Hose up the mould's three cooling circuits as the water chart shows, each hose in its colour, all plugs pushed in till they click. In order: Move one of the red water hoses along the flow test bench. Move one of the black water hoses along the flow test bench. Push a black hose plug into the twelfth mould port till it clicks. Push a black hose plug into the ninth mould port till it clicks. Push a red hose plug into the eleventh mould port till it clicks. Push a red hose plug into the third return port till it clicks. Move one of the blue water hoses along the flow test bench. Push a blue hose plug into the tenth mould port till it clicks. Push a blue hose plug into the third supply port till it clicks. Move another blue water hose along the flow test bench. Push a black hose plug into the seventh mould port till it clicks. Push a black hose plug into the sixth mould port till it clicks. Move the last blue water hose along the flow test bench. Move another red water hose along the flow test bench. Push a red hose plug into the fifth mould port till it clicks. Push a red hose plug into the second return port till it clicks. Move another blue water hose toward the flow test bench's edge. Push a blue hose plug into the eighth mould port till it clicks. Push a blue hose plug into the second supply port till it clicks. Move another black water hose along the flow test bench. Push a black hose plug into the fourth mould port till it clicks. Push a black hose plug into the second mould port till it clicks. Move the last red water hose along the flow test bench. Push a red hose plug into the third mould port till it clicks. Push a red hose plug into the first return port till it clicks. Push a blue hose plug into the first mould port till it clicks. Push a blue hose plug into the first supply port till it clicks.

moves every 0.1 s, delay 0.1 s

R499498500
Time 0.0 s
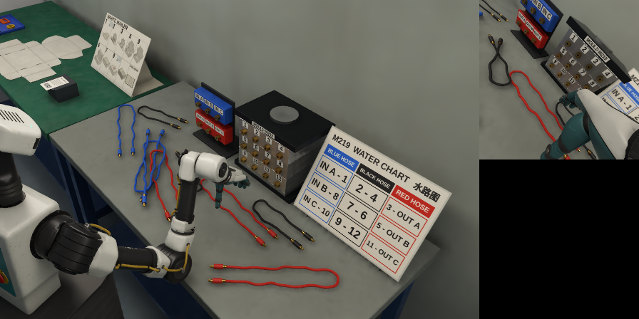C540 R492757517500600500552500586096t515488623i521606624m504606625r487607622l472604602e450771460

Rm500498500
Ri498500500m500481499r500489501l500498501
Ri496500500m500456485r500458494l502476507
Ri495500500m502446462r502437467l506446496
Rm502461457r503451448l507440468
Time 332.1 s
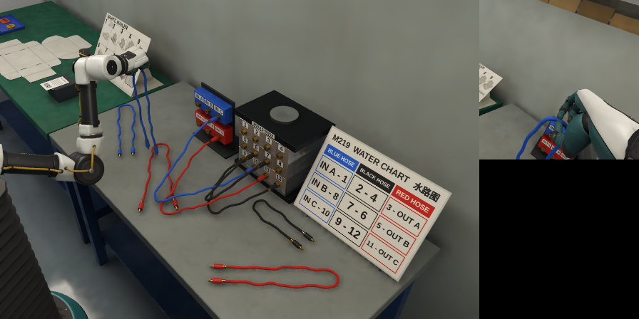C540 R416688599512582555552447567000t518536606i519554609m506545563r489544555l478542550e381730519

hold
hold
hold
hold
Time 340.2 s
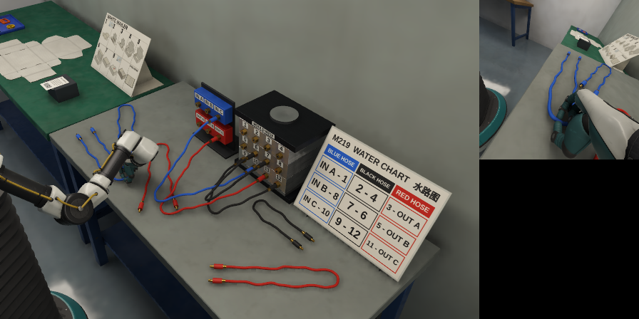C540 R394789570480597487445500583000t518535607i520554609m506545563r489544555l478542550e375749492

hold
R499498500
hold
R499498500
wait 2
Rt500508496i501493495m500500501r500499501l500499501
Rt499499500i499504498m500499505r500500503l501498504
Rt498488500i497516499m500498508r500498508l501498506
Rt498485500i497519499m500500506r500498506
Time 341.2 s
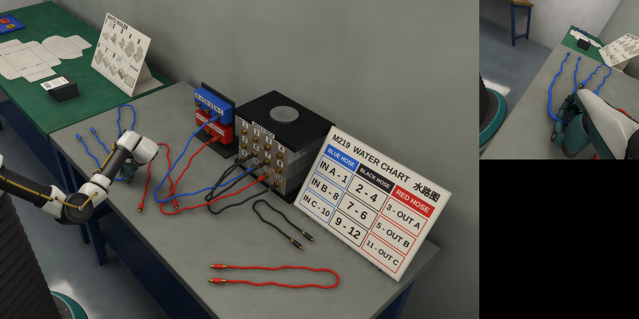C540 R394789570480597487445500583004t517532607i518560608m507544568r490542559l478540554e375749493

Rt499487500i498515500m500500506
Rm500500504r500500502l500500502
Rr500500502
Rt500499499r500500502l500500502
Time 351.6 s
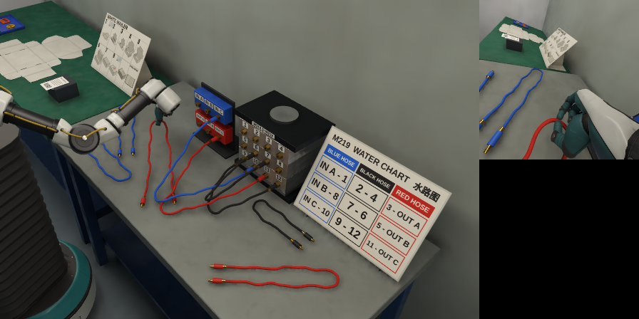C540 R421755625475596513491485598000t518536607i519553608m507545562r490543555l478542550e373726552

R498444499510500501500t501513493i503488492
R499444499510500501500t501511495i502490494m500501500
R499444499510500501500
R498445500509500501500t501513493i503488492
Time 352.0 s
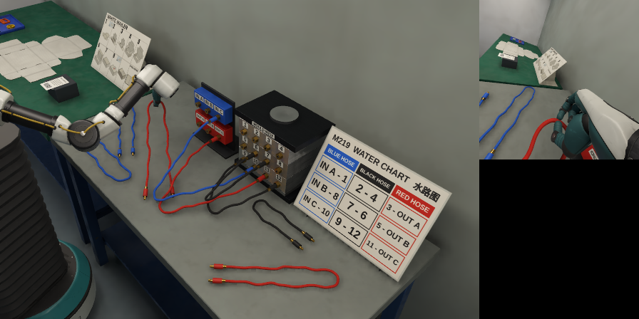C540 R421732626474593526492471595000t518536607i519553609m507545562r490543555l478542550e376718545

R498446500509500501500t501515491i502486490
R498444500508500501500t501517490i503484489
R498445499507500501500t501516491i503485490
R498445499507500501500t501514492i502487491
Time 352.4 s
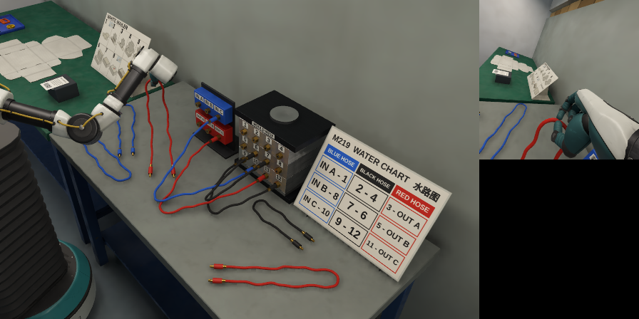C540 R421710626473589537492460591000t518536607i519553609m507546562r490543555l478542550e379710546

R499448499506500501500t501510495i502490494
R498453500504500501500
R498461500503500500500
R498476500t501511494i503489493
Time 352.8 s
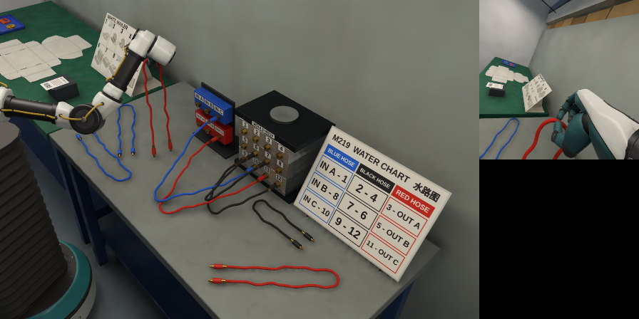C540 R421690626472586543493454588000t518536607i519553609m507546562r490543555l478542550e380704552

Rt501513492i503487491
Rt501515491i503486490
Rt502517490i504484489
R498498499t502518488i504483487
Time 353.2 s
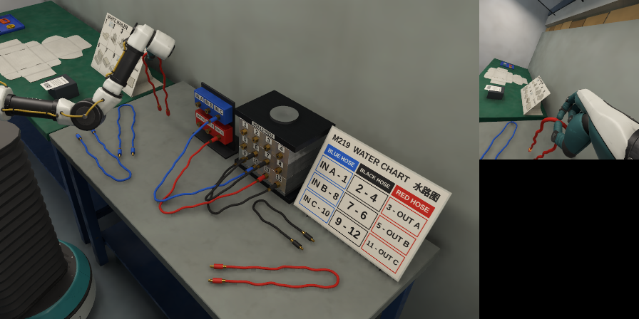C540 R421688626472586543492453588000t518536607i519553609m507546562r490543555l478542550e381703553

Rt502520487i504481486
hold
hold
hold
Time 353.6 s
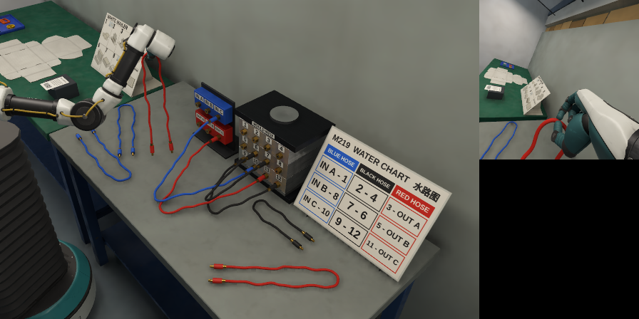C540 R421688626473586543492453588000t518536607i519553609m507546562r490543555l478542550e381703553

hold
R497498500
hold
hold
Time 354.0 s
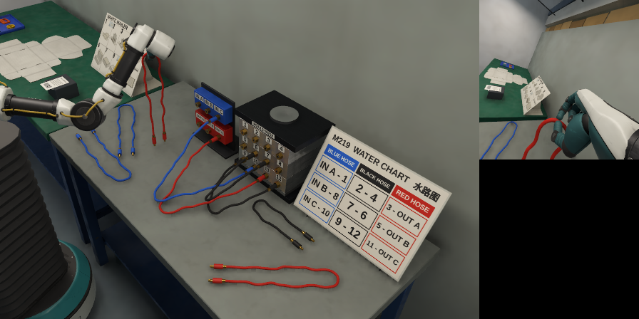C540 R421688627472586543492453588000t518536607i519553609m507546562r490543555l478542550e381703553

R498497499
hold
hold
hold
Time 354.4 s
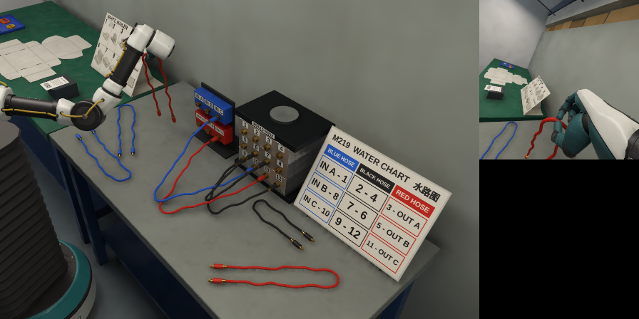C540 R421688626473586543492453588000t518536607i519553609m507546562r490543555l478542550e381703553

hold
hold
hold
hold
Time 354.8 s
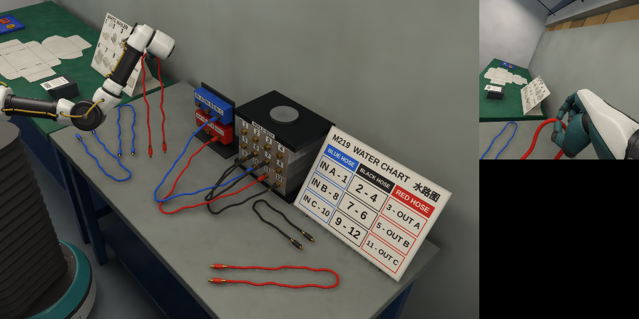C540 R421688626473586543492453588000t518536607i519553609m507546562r490543555l478542550e381703553

hold
hold
hold
hold
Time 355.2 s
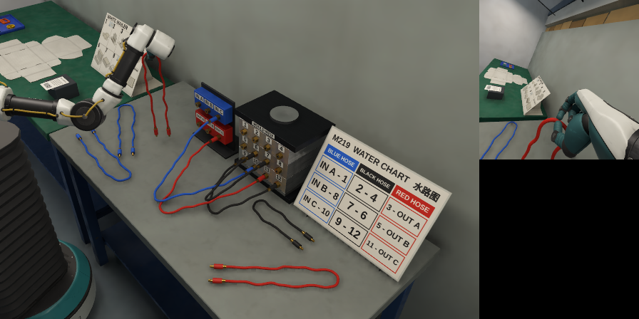C540 R421688626473586543492453588000t518536607i519553609m507546562r490543555l478542550e381703553

hold
R498498499
hold
hold
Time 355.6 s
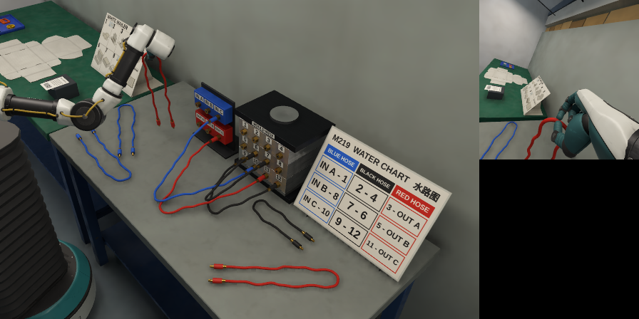C540 R421688626473586543492453588000t518536607i519553609m507546562r490543555l478542550e381703553

hold
hold
hold
hold
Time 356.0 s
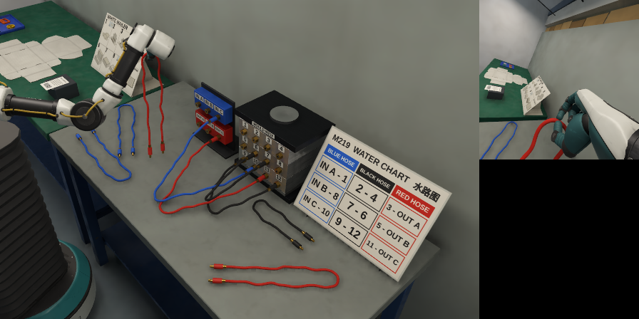C540 R421688626473586543492453588000t518536607i519553609m507546562r490543555l478542550e381703553

hold
hold
hold
hold
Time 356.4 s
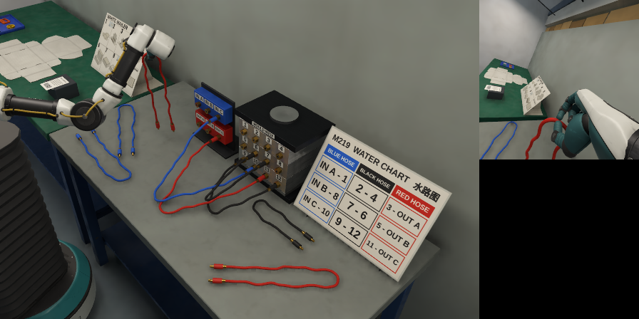C540 R421688626473586543492453588000t518536607i519553609m507546562r490543555l478542550e381703553

hold
hold
hold
hold
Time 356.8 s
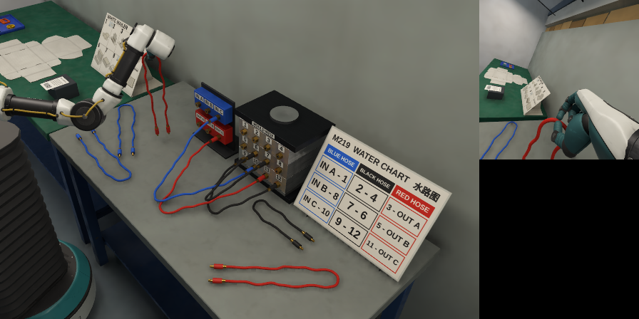C540 R421688626473586543492453588000t518536607i519553609m507546562r490543555l478542550e381703553

hold
hold
hold
hold
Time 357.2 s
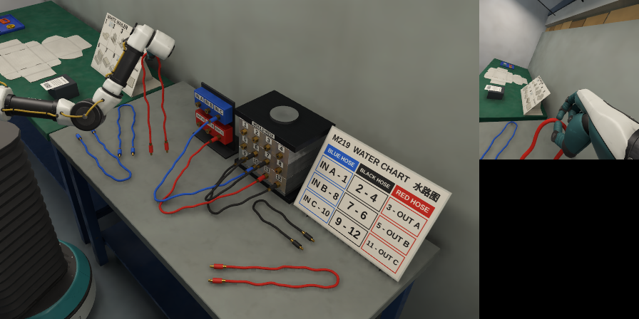C540 R421688626473586543492453588000t518536607i519553609m507546562r490543555l478542550e381703553

hold
hold
hold
hold
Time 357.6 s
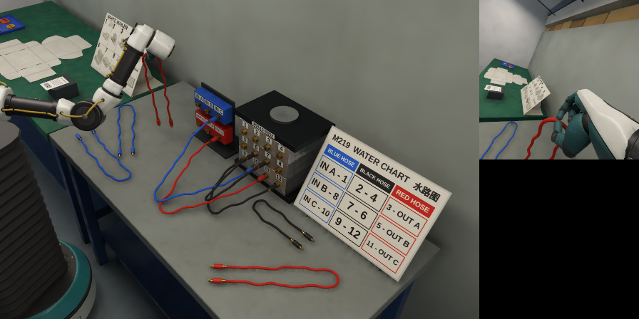C540 R421688626473586543492453588000t518536607i519553609m507546562r490543555l478542550e381703553

hold
hold
hold
hold
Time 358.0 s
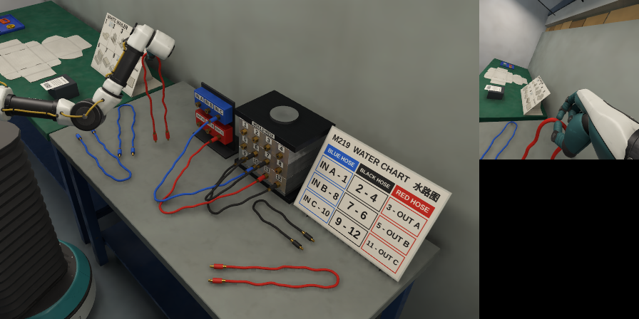C540 R421688626473586543492453588000t518536607i519553609m507546562r490543555l478542550e381703553

hold
hold
hold
hold
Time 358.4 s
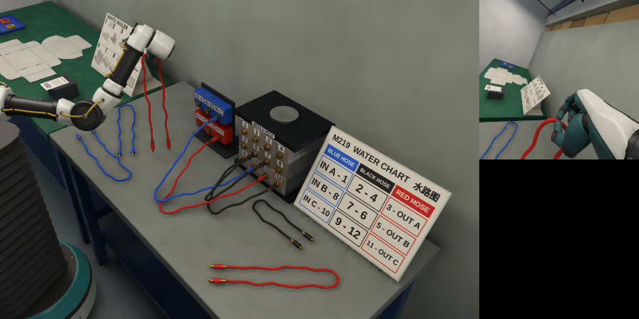C540 R421688626473586543492453588000t518536607i519553609m507546562r490543555l478542550e381703553

hold
hold
hold
hold
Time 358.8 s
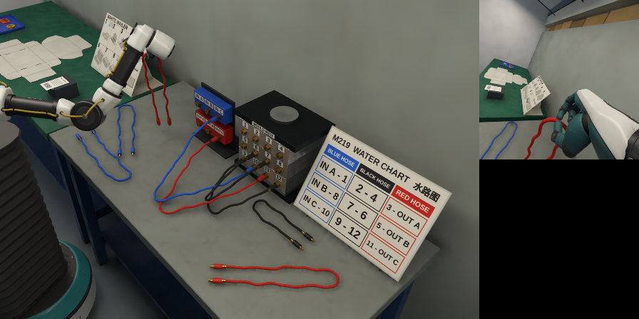C540 R421688626473586543492453588000t518536607i519553609m507546562r490543555l478542550e381703553

hold
hold
hold
hold
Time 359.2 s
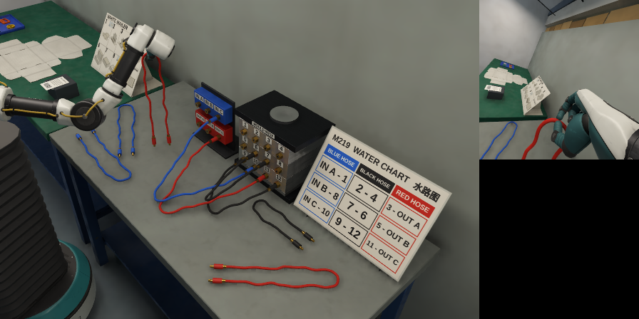C540 R421688626473586543492453588000t518536607i519553609m507546562r490543555l478542550e381703553

hold
hold
hold
hold
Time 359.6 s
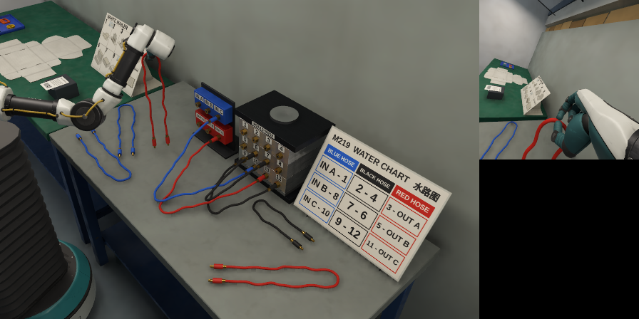C540 R421688626473586543492453588000t518536607i519553609m507546562r490543555l478542550e381703553

hold
hold
hold
hold
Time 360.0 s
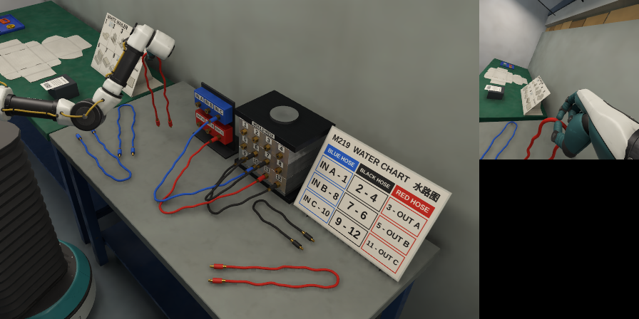C540 R421688626473586543492453588000t518536607i519553609m507546562r490543555l478542550e381703553

hold
hold
hold
hold
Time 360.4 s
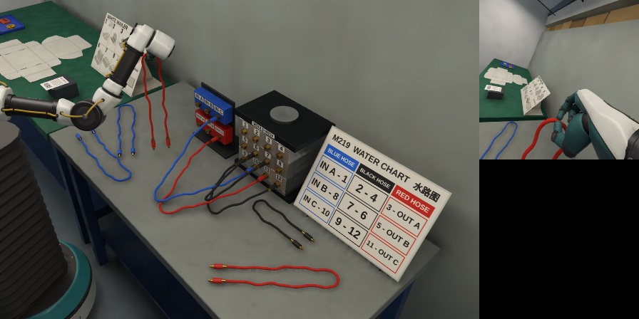C540 R421688626473586543492453588000t518536607i519553609m507546562r490543555l478542550e381703553

hold
hold
hold
hold
